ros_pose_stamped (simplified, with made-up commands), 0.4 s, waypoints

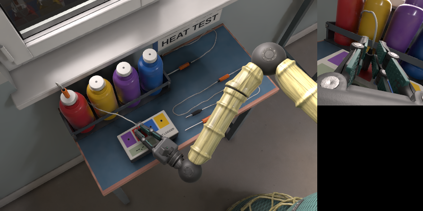R 761 165 92, 100 8 0, 8 -100 1, 19. Base. Camera 449 388 1195, 28 -29 -92, -71 -70 0
pose: {position: {x: 0.7613, y: 0.1650, z: 0.0920}, orientation: {x: -0.705, y: -0.032, z: -0.708, w: 0.027}}
gripper: {position: 0.0193}
base: {forward: 0.0000, left: 0.0000, turn_left: 0.000}

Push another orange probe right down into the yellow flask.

pose: {position: {x: 0.7387, y: 0.1459, z: 0.1038}, orientation: {x: -0.750, y: -0.045, z: -0.659, w: 0.032}}
gripper: {position: 0.0328}
